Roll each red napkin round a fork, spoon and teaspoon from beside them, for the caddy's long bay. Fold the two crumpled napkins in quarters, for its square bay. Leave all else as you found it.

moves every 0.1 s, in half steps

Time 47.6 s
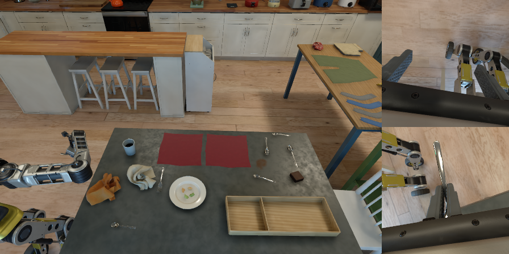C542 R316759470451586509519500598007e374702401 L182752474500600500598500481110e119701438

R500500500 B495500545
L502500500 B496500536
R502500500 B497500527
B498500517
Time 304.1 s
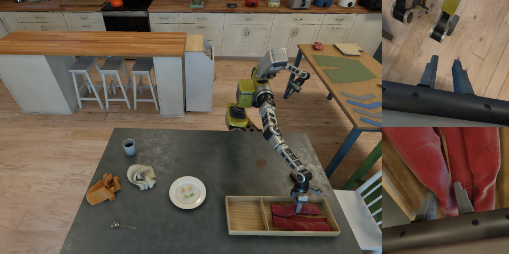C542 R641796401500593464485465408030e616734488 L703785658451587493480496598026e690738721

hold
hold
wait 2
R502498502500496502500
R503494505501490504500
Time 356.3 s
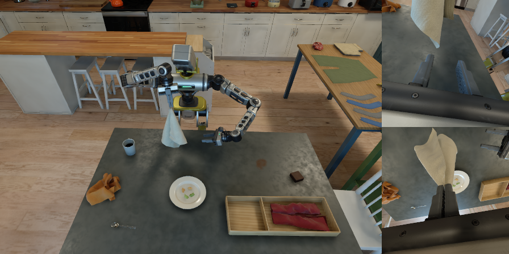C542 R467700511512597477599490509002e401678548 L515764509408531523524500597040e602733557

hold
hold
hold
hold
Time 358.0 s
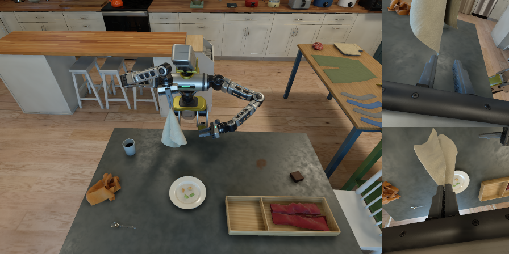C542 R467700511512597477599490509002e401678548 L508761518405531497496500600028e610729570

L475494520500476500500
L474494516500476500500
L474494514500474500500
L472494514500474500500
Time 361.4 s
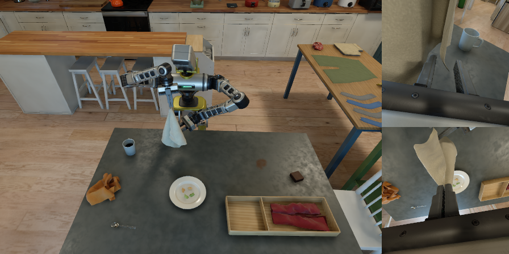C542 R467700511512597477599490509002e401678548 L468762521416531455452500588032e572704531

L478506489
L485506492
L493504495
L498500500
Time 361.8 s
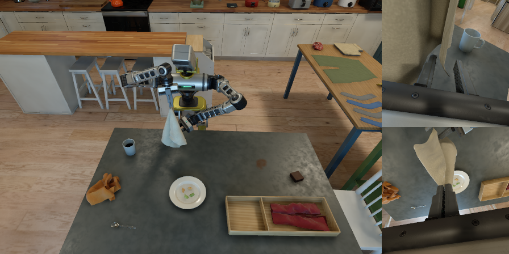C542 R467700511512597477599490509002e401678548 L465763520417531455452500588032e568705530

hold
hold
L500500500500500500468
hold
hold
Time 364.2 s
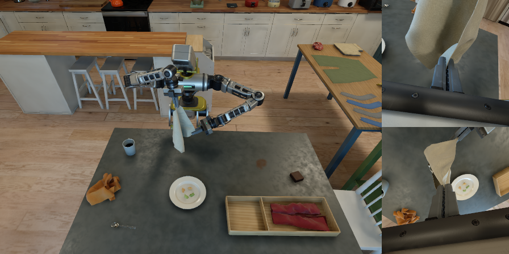C542 R476703513514598485593482469002e406677546 L497759516409535477475500597002e608723563

R517508506509526493500e506494501 L548486499503522490500
R517508508509526493500 L550486499502522486500
R517508508509526493500 L550486499503522481500
R519510507511528492500 L551486501503520479500
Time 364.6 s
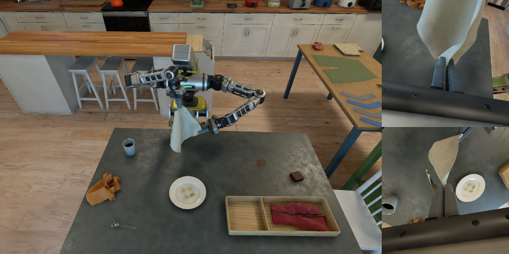C542 R479705514517598489584480450002e408677546 L508756515411545492491500600002e611722567

R519510507511528492500 L549486501501518478500
R519510507509528495500 L549486501501516476500
R519510507509526495500 L549486501501512476500
R520510509511526492500 L549486501500510474500
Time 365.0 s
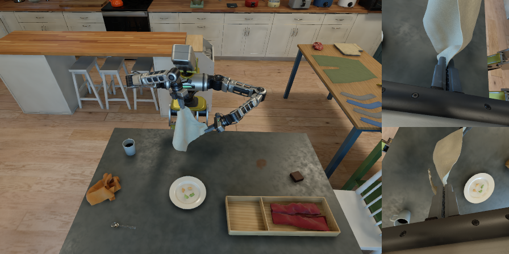C542 R484707516520598493570481432002e410677545 L519753515420560502503500600002e611718568

R520512509511528492500 L549486501500506472500
R520512509509528493500 L547484501498504472500
R520510509509526493500 L547484501498502470500
R520510509509526493500 L547482503500500470500
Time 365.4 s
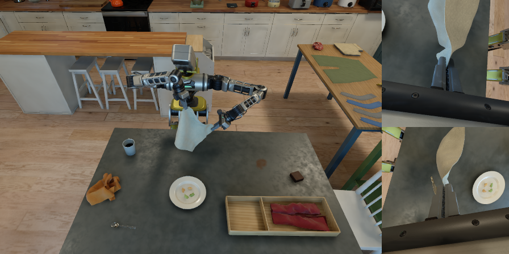C542 R488709518524597496553483417002e410677544 L530750516435576504506500600002e612714569

R520512509509526493500 L547482503500500470500
R521512509509526493500e502494502 L547482503498500470500
R521512509509526493500 L547482503498500470500
R522512511509526493500 L547480505500502470500
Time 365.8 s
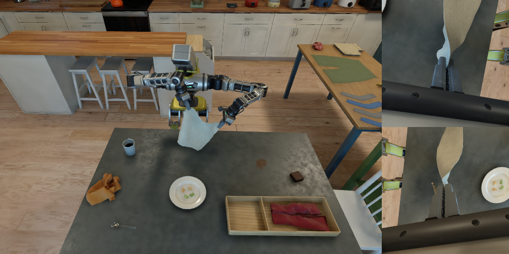C542 R493712520529596497535487407002e411677544 L541746516454589502506500600002e612711569

R524514511511526492500 L548480507500502470500
R524516513511528494500 L550478509498500470500
R526516512509528495500 L552476509498500470500e501478506
R528516514509526493500 L552472511500500472500
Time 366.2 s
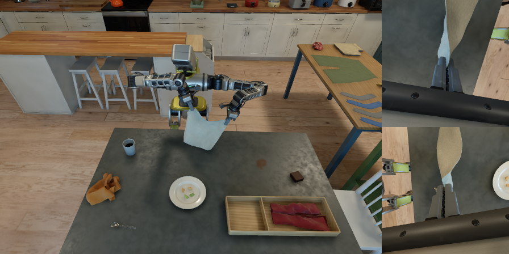C542 R498715523533594498514493401002e412677544 L552741518475597501506501600002e612707569

R529518516509526493500 L554468513500500472500
R531520518509526493500 L559464516498500474500
R535524521507522495500 L562460522499500478500
R538526523504512497500 L558456526500502484500
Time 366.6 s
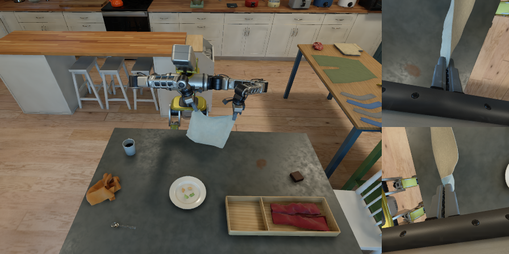C542 R504719526537593498497499400002e415677543 L563734521492600500506500600002e612705572

R535524521 L552456527500502488500
R529520518 L538464523e506480525
R518514514 L523474517e506476527
R509506507 L510486511e502486516
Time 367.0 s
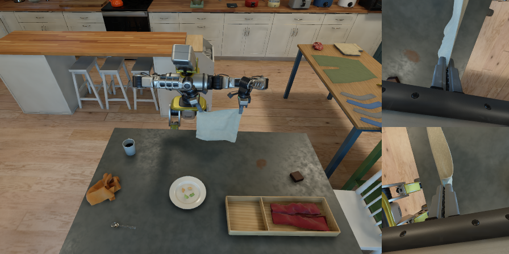C542 R512724531537593497494500400002e420676542 L573724527499600500507500600002e614702577

hold
L500500498500500498500
L500500498
L500500500500500500500
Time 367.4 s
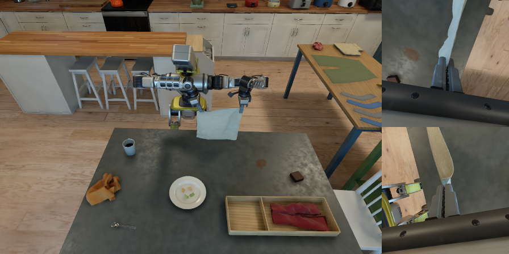C542 R512725531538593497494500400002e420677542 L574724527500600500506500600002e614701578

hold
hold
hold
hold
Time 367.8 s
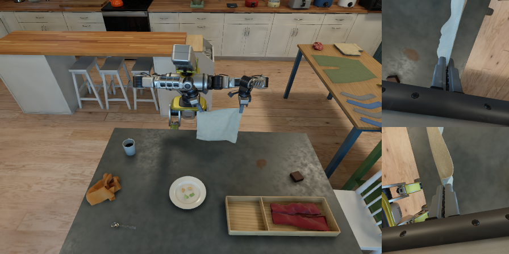C542 R512725531538593497494500400002e420677542 L574724527500600500506500600002e614701578

hold
hold
hold
hold
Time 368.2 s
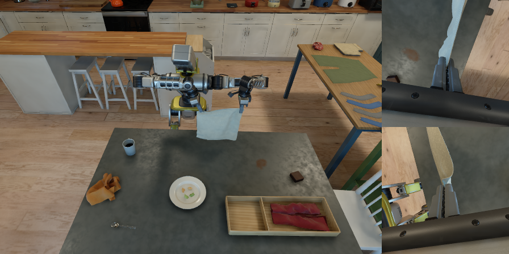C542 R512725531538593497494500400002e420677542 L574724527500600500506500600002e614701578

hold
hold
hold
hold
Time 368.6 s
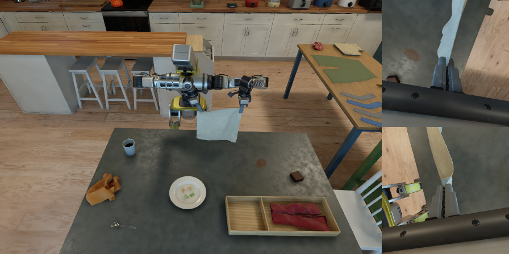C542 R512725531538593497494500400002e420677542 L574724527500600500506500600002e614701578

hold
hold
hold
hold
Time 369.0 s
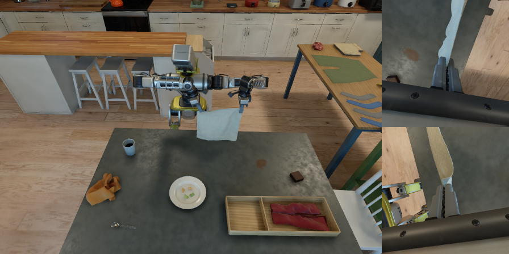C542 R512725531538593497494500400002e420677542 L574724527500600500506500600002e614701578

hold
hold
hold
hold
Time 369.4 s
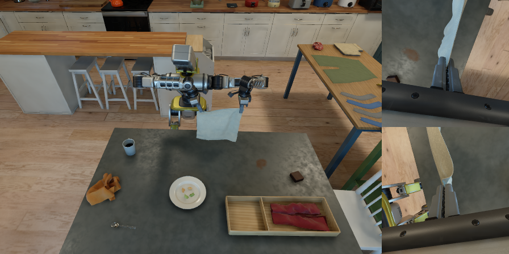C542 R512725531537593497494500400002e420677542 L574724527500600500506500600002e614701578

hold
hold
hold
hold
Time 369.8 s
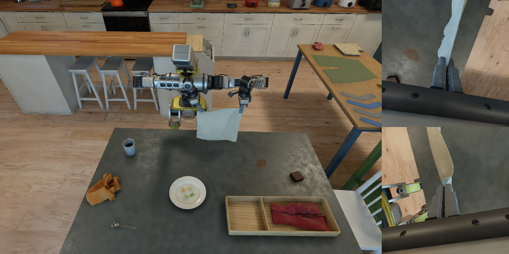C542 R512725531537593497494500400002e420677542 L574724527500600500506500600002e614701578

hold
hold
hold
hold
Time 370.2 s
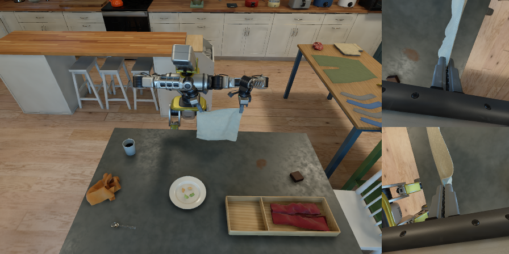C542 R512725531537593497494500400002e420677542 L574724527500600500506500600002e614701578

hold
hold
hold
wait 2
E503500
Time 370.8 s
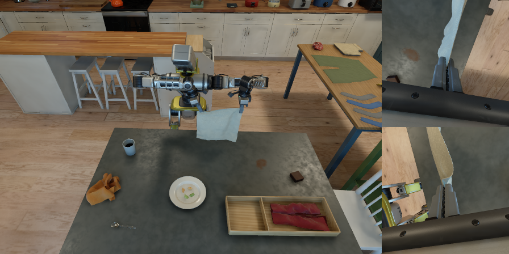C542 R512725531538593497494500400002e420677542 L574724527500600500506500600002e614701578

E521503
E552508
E585513
E607517
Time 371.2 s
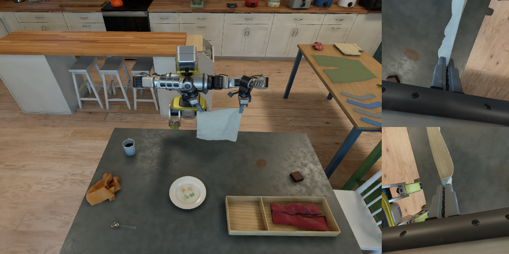C542 R512725531538593497494500400002e420677542 L574724527500600500506500600002e614701578

E611517
E595515
E563510
hold
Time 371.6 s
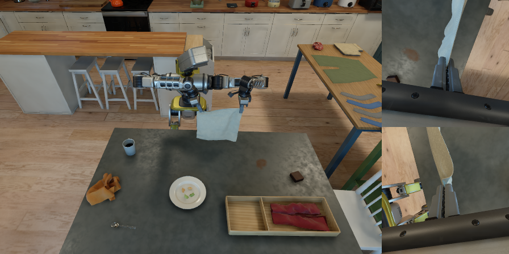C542 R512725531537593497494500400002e420677542 L574724527500600500506500600002e614701578

hold
hold
hold
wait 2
R498510499 L501508498498500499500
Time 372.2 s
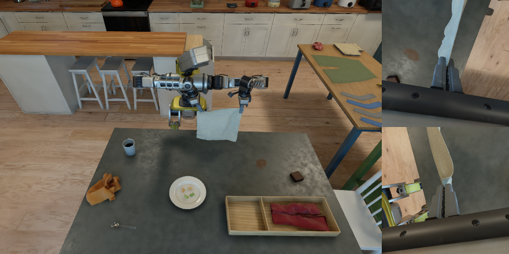C542 R512725531537593497494500400002e420677542 L574724527500600500506500600002e614701578

R497522496 L502518497496500500500
R497532489 L503528490496500500500
R498536483e498512492 L503532483495500502500
R498536476502500501500e500514491 L500532475493500501500
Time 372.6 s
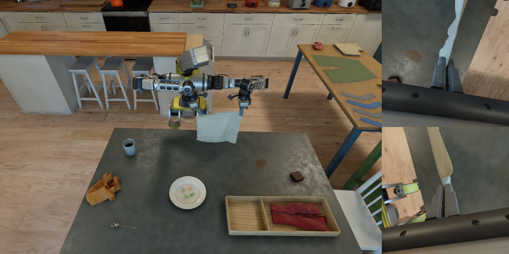C542 R512730529538593497494500400002e420679541 L574729525500600497506503600002e615703579

R496532470 L499530469
R497526464 L499526465497500501500
R499522461 L499522461497500501500
R498522462 L499524461
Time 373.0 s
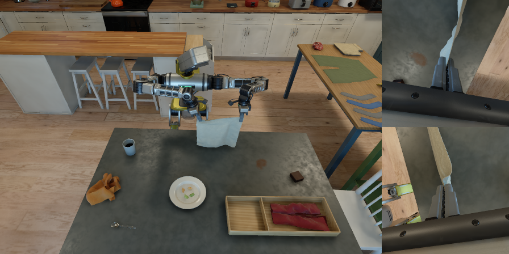C542 R511737521537593498494500400002e420683538 L574735517499600494506506600002e614704576

R497526464 L497526464
R497528464 L497526464
R499528465 L499528465500500500500
R498528467 L498528467503500499500
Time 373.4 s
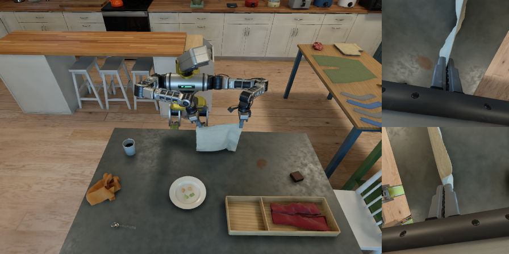C542 R511743513537593498494500400002e421688536 L573742509500600494506506600002e612703571

R498528467 L500528468
R498530467 L498530467
R498530467 L498530467500502500500
R498530467 L498528467502500501500
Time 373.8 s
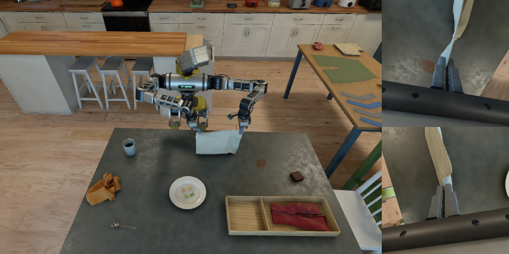C542 R510750506537593498494500400002e423693534 L573748502500600496506504600002e609703566

R498528467 L498528467502500501500
R498528467 L500530468
R498530467 L498530467501500498500e484496475
R498530467 L498528467
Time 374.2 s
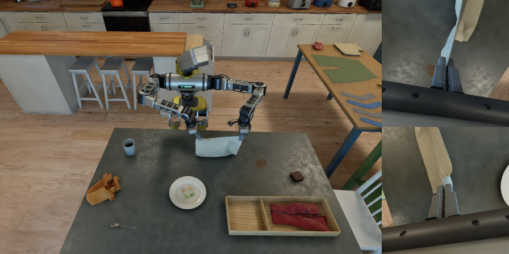C542 R510756499537593498494501400002e425699532 L572755495500600497506503600002e606704560

R498530467 L498526467500500500500
R498528467 L500530468502500501500
R498530467 L498530467
R498530467 L498530467
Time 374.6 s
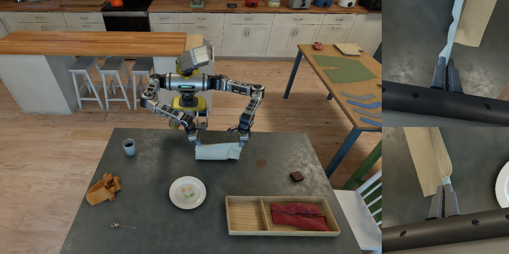C542 R509763491537593498494501400002e429704531 L572761487500600499506501600002e602705554

R498530467 L498530467501502498500
R498528467 L500530468
R497528469 L498528467502500501500
R499524474 L499522474
